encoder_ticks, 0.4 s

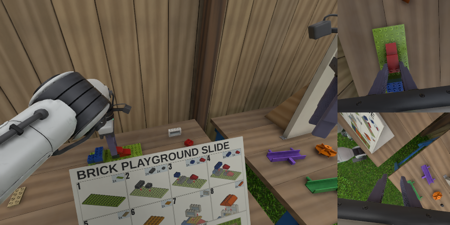R joints 127 48 -110 85 -66 101 -31, 480 -305 324, 0 0 -100, 91 -41 0, 38. L joints 99 -14 133 53 55 65 -95, 605 292 48, 0 0 -100, -93 -38 0, 30. Torso joints 284. Base. Camera 157 9 552, 83 9 -56, 11 -99 0
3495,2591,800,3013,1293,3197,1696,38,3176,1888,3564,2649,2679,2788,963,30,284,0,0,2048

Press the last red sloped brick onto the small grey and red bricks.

3492,2586,800,3007,1293,3198,1694,38,3153,1895,3565,2631,2681,2779,968,21,283,0,0,2048
